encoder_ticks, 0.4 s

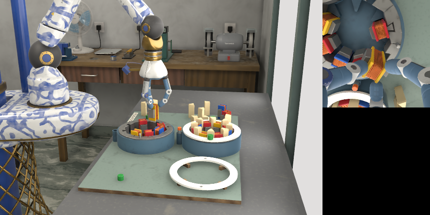R joints -19 23 -42 117 21 47 -91, 437 -114 138, 1 0 -100, 57 82 1, 25, tips 0 -20 146, 19 10 146, -17 10 146. Torso joints 524. Base. Camera 421 -1359 528, 3 95 -31, 100 -4 -1
1834,2308,1566,3383,2292,2581,1013,25,0,-20,146,19,10,146,-17,10,146,524,0,0,2048

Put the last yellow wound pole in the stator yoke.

1836,2316,1580,3391,2300,2568,1004,10,0,-9,141,3,1,138,-3,2,139,524,0,0,2048
